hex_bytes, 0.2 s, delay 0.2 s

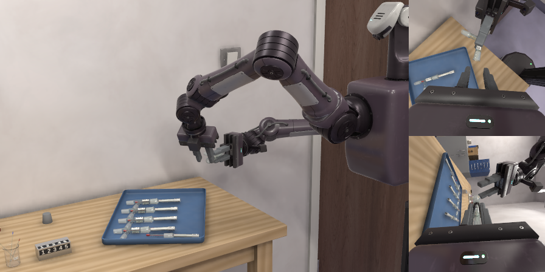R 23 484 1584, -65 0 -76, 0 -100 0, 15. L -10 464 1511, 20 85 48, 92 0 -38, 30. Camera 633, -1 25 97, 100 3 0

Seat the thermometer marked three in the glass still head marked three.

800800800800800800FFF6B87E97E196680C5A8B94
